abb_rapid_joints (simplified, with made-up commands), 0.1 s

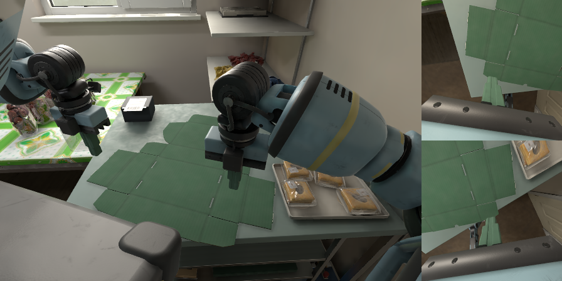R joints 125 44 -77 119 -76 103 -103, 416 -179 162, 1 -1 -100, 1 -100 1, 0. L joints 135 45 -89 119 -72 95 -106, 417 179 163, 0 0 -100, -1 -100 0, 0. Torso joints 400. Base. Camera 115 -225 503, 76 24 -61, 30 -95 -1
T_ROB_R: MoveAbsJ [124.8,43.9,-76.9,119.1,-76.4,103.5,-103.2], v10, fine, tool0;
T_ROB_R: g_MoveTo 0.0;
T_ROB_L: MoveAbsJ [135.4,45.1,-89.3,118.8,-72.3,95.4,-105.7], v10, fine, tool0;
T_ROB_L: g_MoveTo 0.0;
Set_torso [400.2];
Set_base [0.0,0.0,0.0];

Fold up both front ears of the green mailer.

T_ROB_R: MoveAbsJ [121.4,46.7,-77.9,122.0,-79.7,101.4,-103.8], v150, fine, tool0;
T_ROB_L: MoveAbsJ [132.3,48.0,-90.6,121.8,-75.9,93.5,-106.0], v150, fine, tool0;
Set_base [0.0,0.2,0.0];
